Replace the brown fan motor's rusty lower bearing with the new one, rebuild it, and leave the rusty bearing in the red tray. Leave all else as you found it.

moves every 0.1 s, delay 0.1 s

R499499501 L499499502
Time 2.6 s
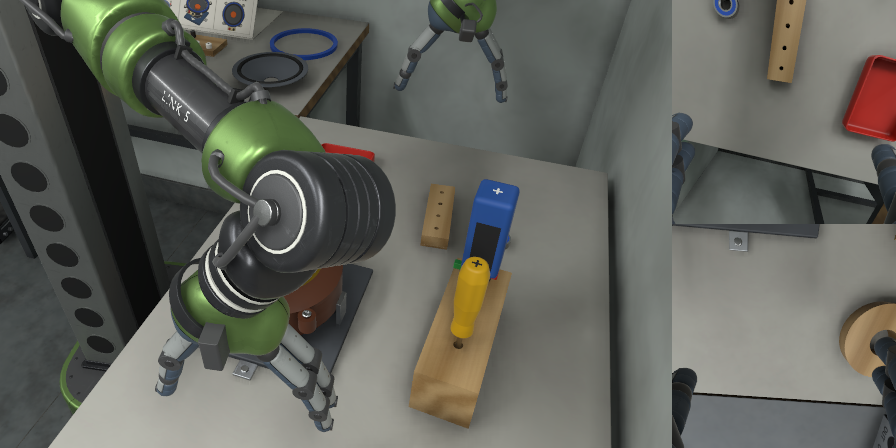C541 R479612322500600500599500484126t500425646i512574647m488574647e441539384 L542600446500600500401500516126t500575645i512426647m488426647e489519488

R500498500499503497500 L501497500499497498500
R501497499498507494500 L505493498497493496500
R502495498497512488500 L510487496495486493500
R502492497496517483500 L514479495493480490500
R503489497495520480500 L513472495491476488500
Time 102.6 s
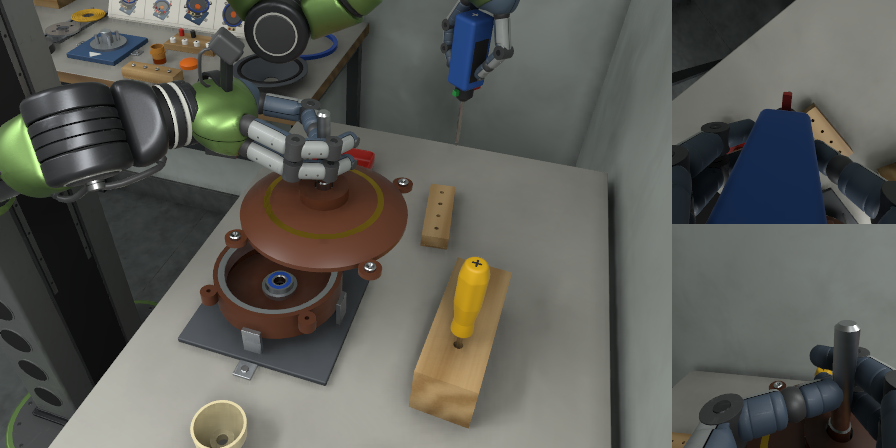C541 R501572367599514493493501400000t500524618i512527643m488529644e372600384 L549595453489599499552505415035t500524643i512472646m488472646e476588476

R475536530
R475536529
R475536529
R476536528
R478533525
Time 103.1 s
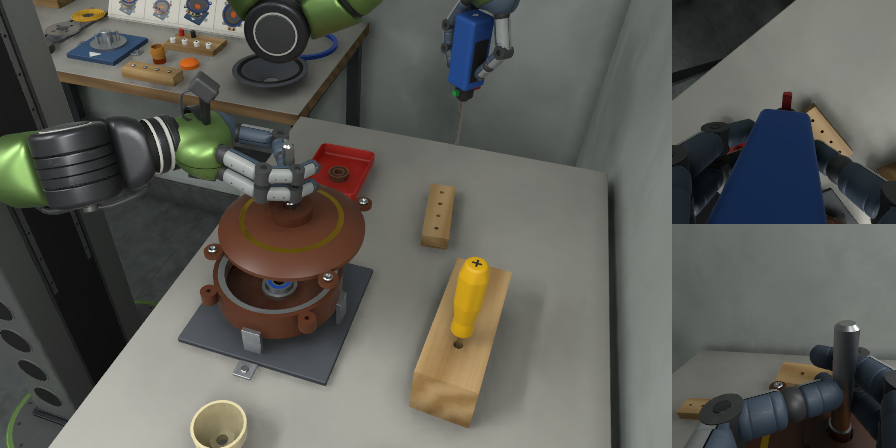C541 R491590381599514492492500400000t500524618i512527643m488529644e351594384 L549595453489599499552505415035t500524643i512472646m488472646e476588476

R481530520
R487526513
R493521507
R496512503
hold
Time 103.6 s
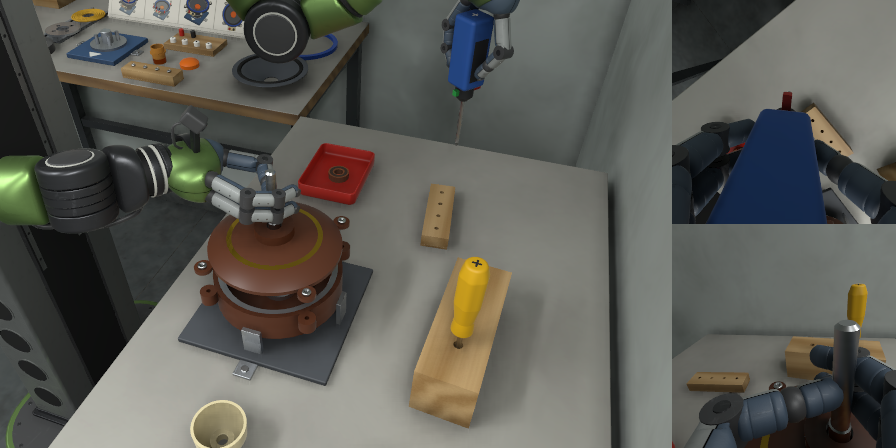C541 R486603387599514492492500400000t500524618i512527643m488529644e343589378 L549595453489599499552505415035t500524643i512472646m488472646e476588476

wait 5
R497496501
hold
hold
hold
hold
R498501500497501501500
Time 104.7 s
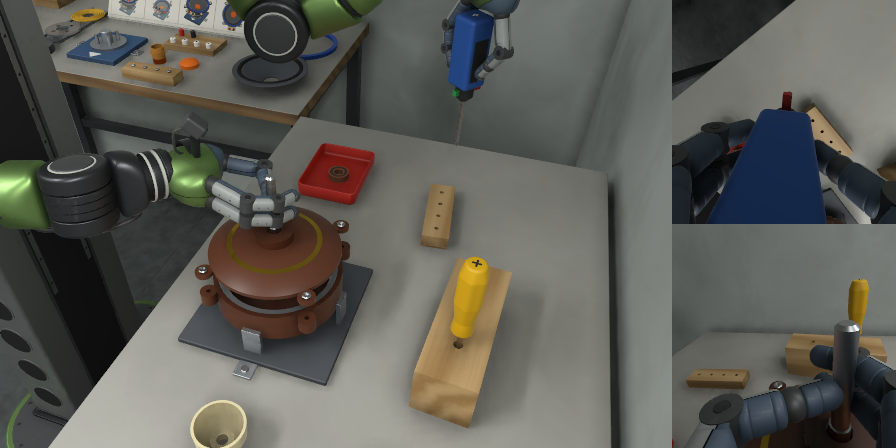C541 R485604387599514493492500400000t500524618i512527643m488529644e343589378 L549595453489599499552505415035t500524643i512472646m488472646e476588476

R499507499497502500500
R498511500
R498511500498502501500
R498507500
hold
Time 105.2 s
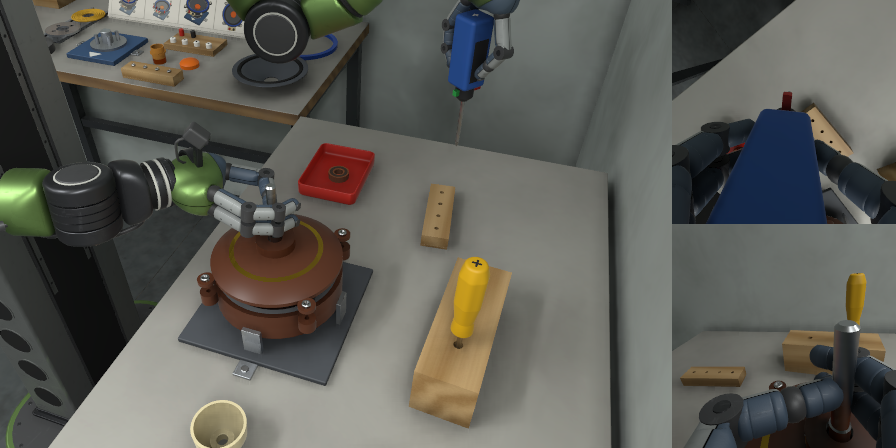C541 R486608387599513491490500400000t500524618i512527643m488529644e343590377 L549595453489599499552505415035t500524643i512472646m488472646e476588476

hold
hold
hold
hold
hold
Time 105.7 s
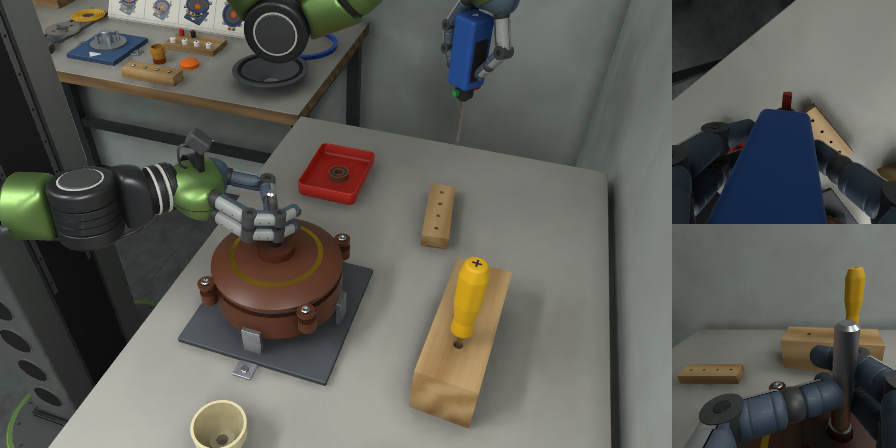C541 R486609387599514490490500401000t500524618i512527643m488529644e343590376 L549595453489599499552505415035t500524643i512472646m488472646e476588476

hold
hold
R497497501
hold
R497499501
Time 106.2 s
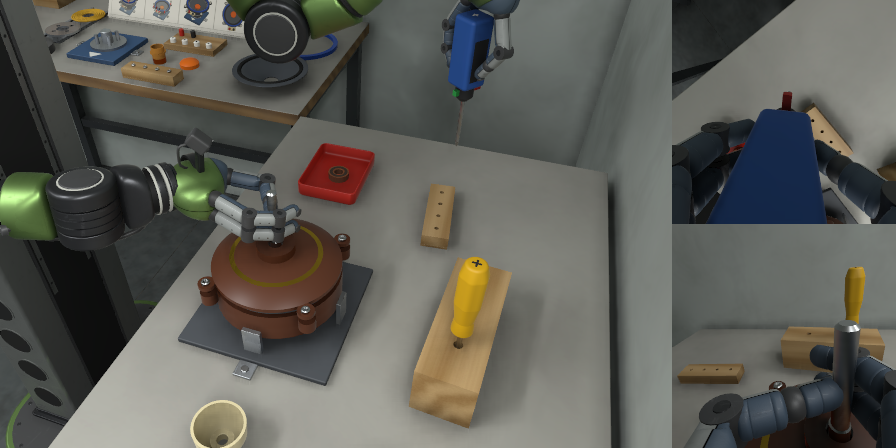C541 R486609387599514490490500401000t500524618i512527643m488529644e343590376 L549595453489599499552505415035t500524643i512472646m488472646e476588476

R498499501
R498501500
R498501500
R497502500
R497502501
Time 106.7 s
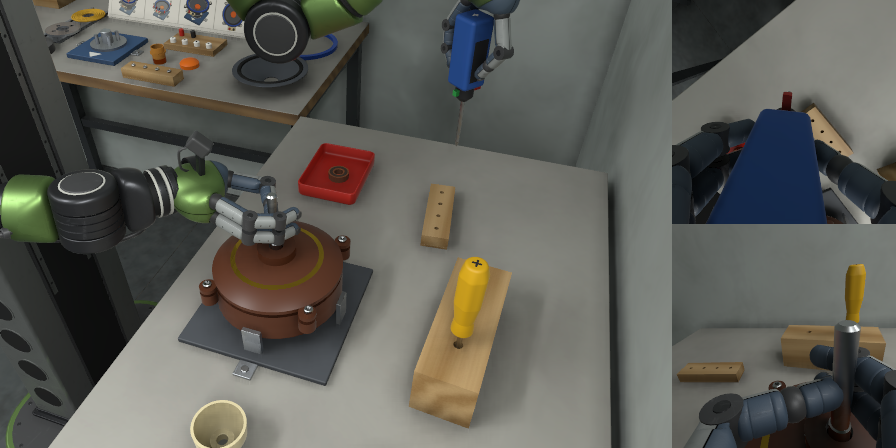C541 R486611387599514490490500401000t500524618i512527643m488529644e343590376 L549595453489599499552505415035t500524643i512472646m488472646e476588476

R497502501
R498501501
R497501500
hold
R497500500
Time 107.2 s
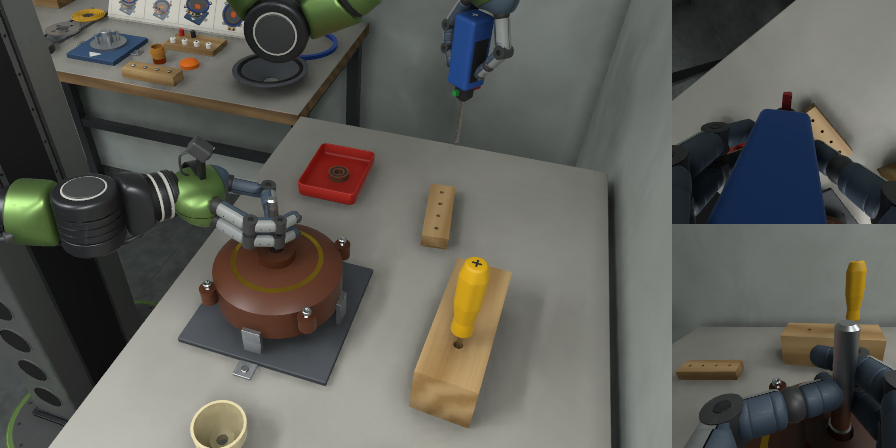C541 R486612387599513490490500401000t500524618i512527643m488529644e344590376 L549595453489599499552505415035t500524643i512472646m488472646e476588476

hold
hold
R498503500501500499500t500500502i500474493m500472493
Rt500484517i500490502m500489501
Rt500447533i500515508m500513506
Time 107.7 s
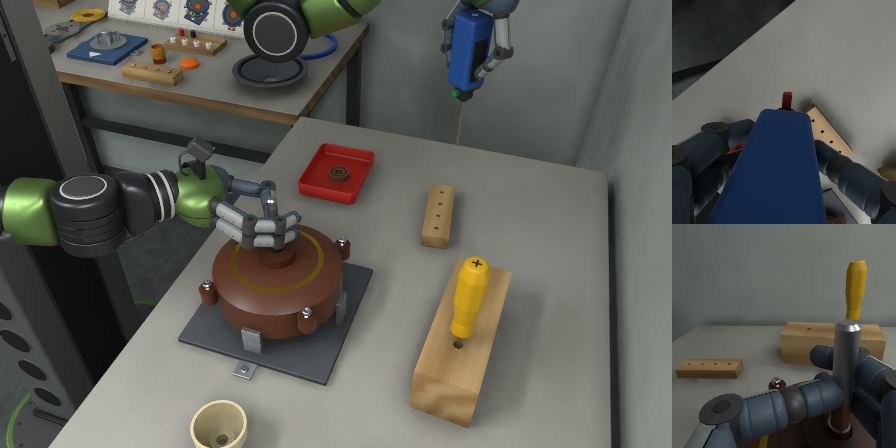C541 R486612387599513490490499401000t500524618i512526643m488528645e344590376 L549595453489599499552505415035t500524643i512472646m488472646e476588476

Rt500416526i500539505m500539503
Rt500423512i500546501m500547500
Rt500446496i500535496m500534496
hold
hold
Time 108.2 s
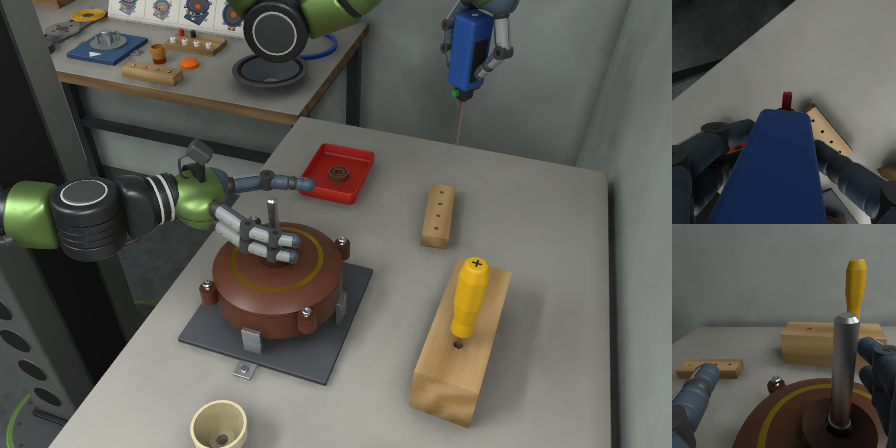C541 R486613387599513490490500401105t500441651i512562650m488565650e344590377 L549595453489599499552505415035t500524643i512472646m488472646e476588476

hold
R499500500 L499498500
hold
Re502495501 L499499500e498495500
R499500500e503490501 Le496491500
Re504485501 Le493487501
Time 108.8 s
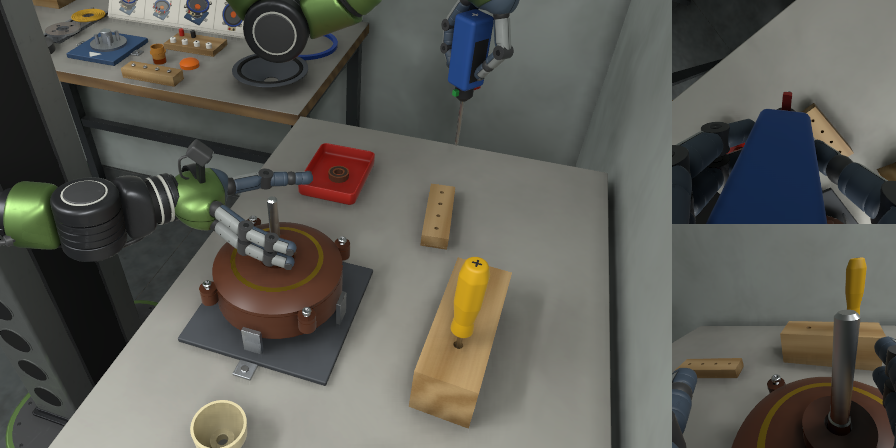C541 R486613387599513490490500401126t500425646i512574647m488574647e344590377 L549595453489599499552505415035t500524643i512472646m488472646e476588476

Re505483500 Le492485501
Re506480500 Le490483501
Re507479500 Le490481501
Re507478500 Le490479501
Re508478500 Le490479501
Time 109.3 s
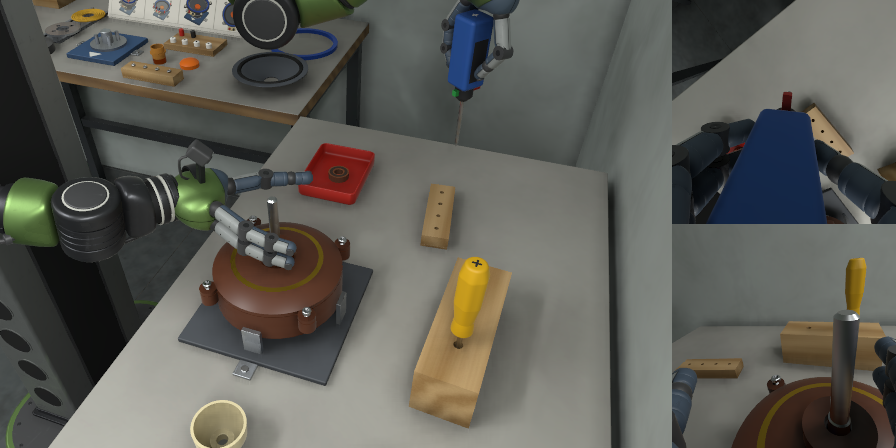C541 R486613387599513490490500401126t500425646i512574647m488574647e346583377 L549595453489599499552505415035t500524643i512472646m488472646e472582476

Re508478500 Le490478501
Re508479500 Le491479501
R499499500e508481500 L499498500e493481501
Re507484500 Le494483501
Re506487500 L499497500e496486500
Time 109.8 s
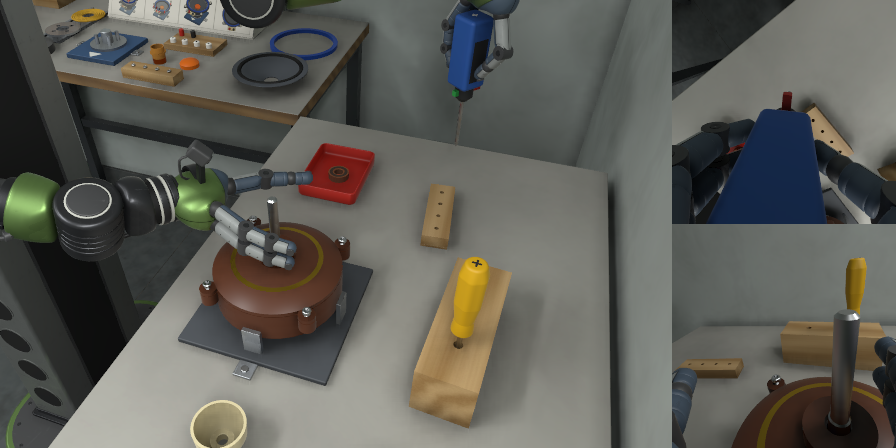C541 R486613387599513490490500401126t500425646i512574647m488574647e349574377 L549595453488599499552505415035t500524643i512472646m488472646e468574476

R499499500 Le497490500
hold
hold
hold
R486497502t500502500i500498500m500497500 L489496494500502500500
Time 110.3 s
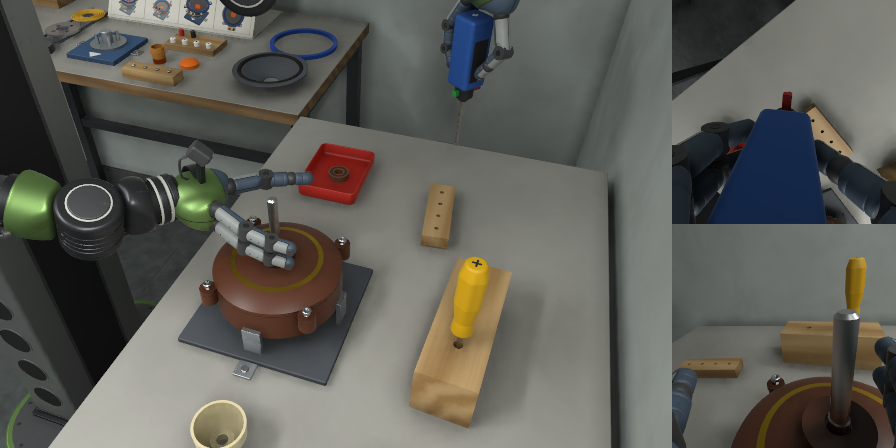C541 R486613387599513490490500401126t500425646i512574647m488574647e350570376 L549595453489599499552505415035t500524643i512472646m488472646e466570476

R476494501501500501500t500511500i500489500m500489500 L478494486500505500500
R477488492504503506500t500511500i500489500m500488500 L464493476500508500500
R488482481507506513500t500510499i500490499m500489499 L454491469500510500500
R508477470510509519500t500510499i500490499m500489499 L447491465500511500500
R524476462511510522500t500511500i500489500m500488500 L445490463500512501500
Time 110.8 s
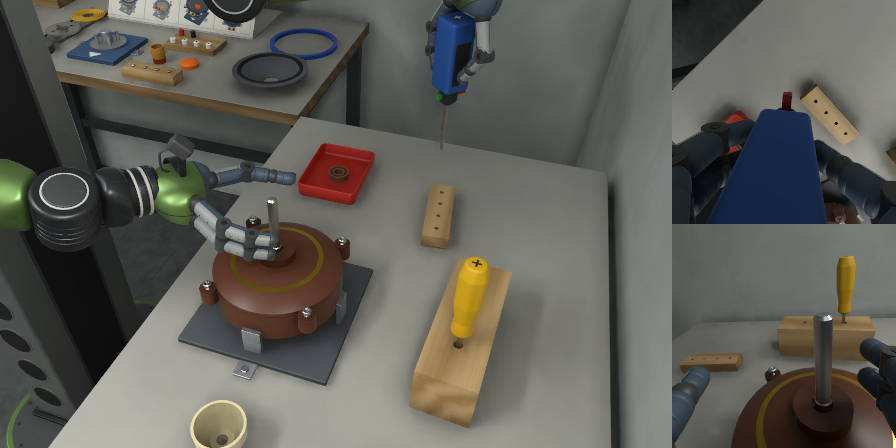C541 R480611385597519488488503401108t500436646i512562647m488561647e344566378 L540594447489599500545505411035t500524643i512472646m488472646e460572475

R533477458512511524500t500512500i500488500m500488500 L446491463500512501500
R535479456513512525500t500510500i500495500m500494500 L446491463500513501500
R530483456513513526500t500504500i500495500m500495500 L445491463500512501500
R523487456513513526500i500499500m500498500 L444490463500512501500
R514493457513513525500t500507500i500492500m500492500 L443490463500512501500
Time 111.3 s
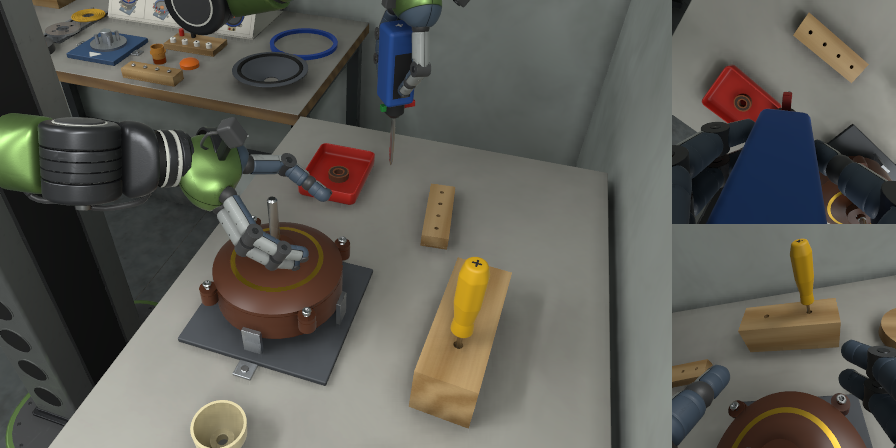C541 R492602369584552481471513405081t500451646i512550647m488548646e357572385 L518591431489599503529506405035t500524643i512472646m488472646e448576472

R507498458513513525500t500502500i500497500m500499500 L444490463500513501500
R498505460513513525500t500508500i500494500m500494500 L444491463500513500500
R490511462512513525500t500498500i500501500m500503500 L445491463500512500500
R480518463512512525500 L444491463500512501500
R472524464513512525500 L444491463500512501500
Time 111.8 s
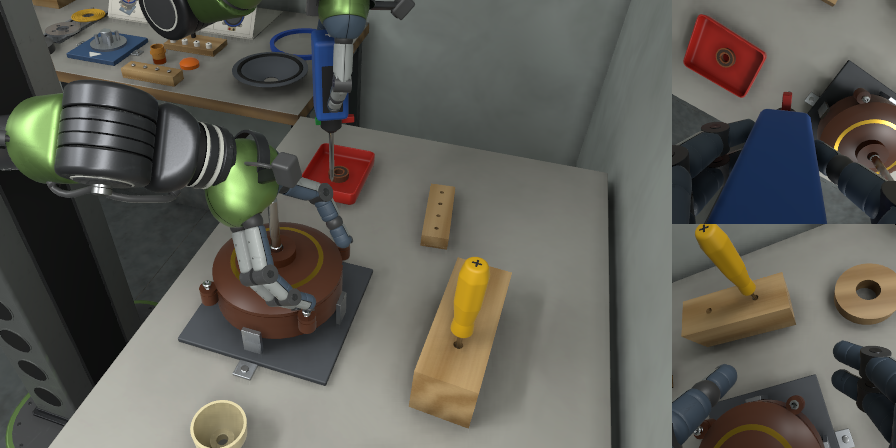C541 R495602354559578481452515414070t500456646i512544647m488543646e377578382 L498588417489599505514507401035t500524643i512472646m488472646e440578471

R465530465513512525500 L445491463500512501500
R460534465513512525500 L448493465500511501500
R458536466512511525500 L459501473499509501500
R458535467512511524500 L473509483499506501500
R464530473510509520500 L486510492
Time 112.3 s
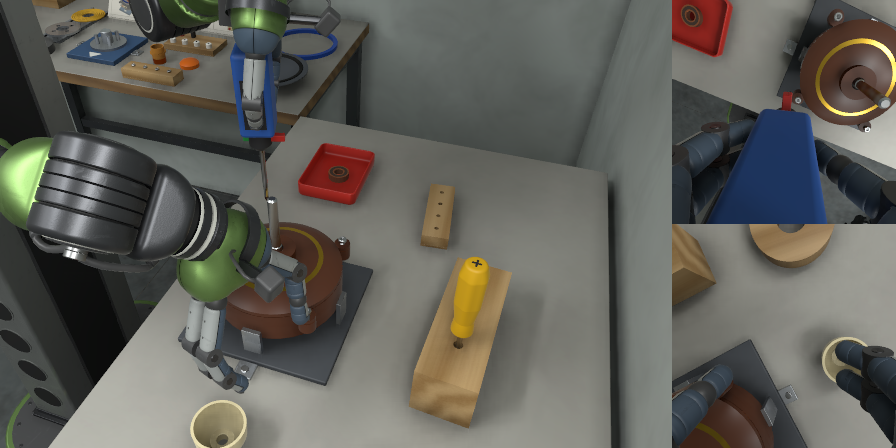C541 R480616337522597491432509427076t500453646i512546647m488546646e387579379 L474585401490599508496507400035t500524643i512472646m488472646e436578469

R472523479508507516500
R482514488504504510500
hold
R496502499500501502500
hold
